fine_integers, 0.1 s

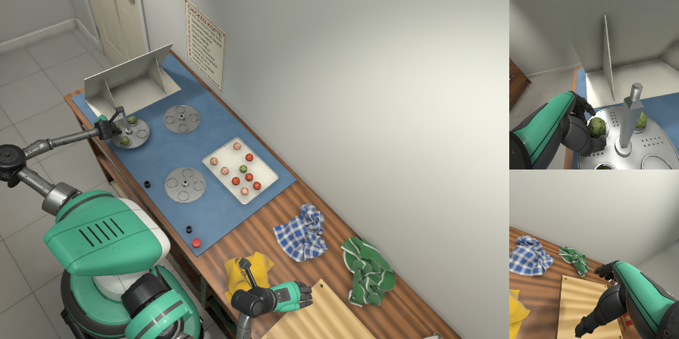R 378 -387 304, 21 -11 -97, 88 -41 24, 96, tips 15 -12 123, 21 106 124, 4 106 125, -13 107 122, -28 104 102. L 348 630 60, 42 7 -90, 18 -98 1, 28, tips 15 -16 124, 15 -76 125, 6 -43 71, -10 -42 60, -22 -40 56. Base. Camera 67 -382 1354, 42 31 -85, 74 -66 13
37822,-38730,30391,24711,15760,1823,9600,1496,-1198,12308,2111,10565,12424,396,10619,12530,-1253,10669,12163,-2814,10436,10223,34813,62984,5953,-30204,-2802,-6794,2829,1482,-1633,12441,1489,-7622,12535,622,-4302,7072,-970,-4153,6028,-2156,-3953,5590,0,0,0

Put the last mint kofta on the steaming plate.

37816,-38734,30393,24711,15760,1823,9600,1493,-1193,12310,2112,10562,12425,393,10616,12531,-1256,10666,12164,-2816,10434,10224,34569,62297,8130,-30247,-2670,-6738,2904,1507,-1610,12443,1493,-7630,12533,623,-4350,7381,-974,-3963,6335,-2101,-3941,5800,-14,14,2
